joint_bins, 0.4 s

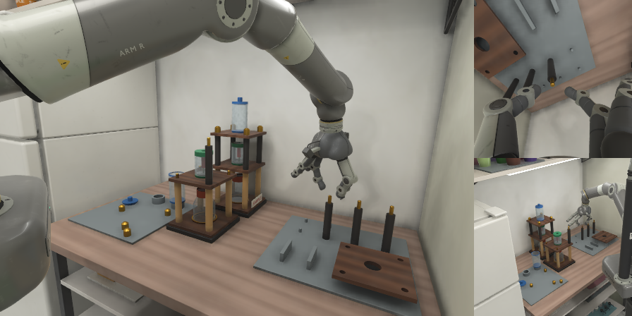R joints 10 58 23 58 -38 64 -91, 836 27 174, 21 5 -98, 8 99 7, 45, tips 0 -35 176, 30 122 159, 0 33 178, -30 124 157. Torso joints 802. Base. Camera 187 -419 417, 56 80 -21, 82 -57 2

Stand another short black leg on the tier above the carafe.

128 137 126 132 129 112 135 48 128 132 128 128 128 128 128 124 128 128 128 128 128 128 128 128
